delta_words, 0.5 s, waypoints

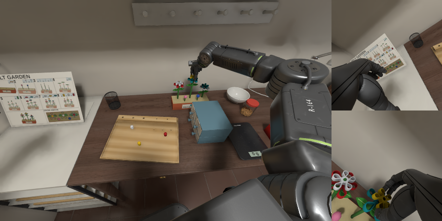R 166 364 636, 0 100 7, -11 -7 99, 34, tips 12 16 104, 20 62 105, 5 63 105, -8 35 51, -18 33 46. L -458 239 179, 0 100 0, 36 0 -93, 81, tips 13 10 103, 18 -89 104, 3 -90 105, -11 -90 102, -24 -88 86. Base. Head -21 46. Camera 592, 0 72 70, 100 0 0

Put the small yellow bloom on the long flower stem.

R down 6 near 1 tipnear 4 close 15t500504499i500498500m500498500r500500500l500500500 L right 0 B500500500
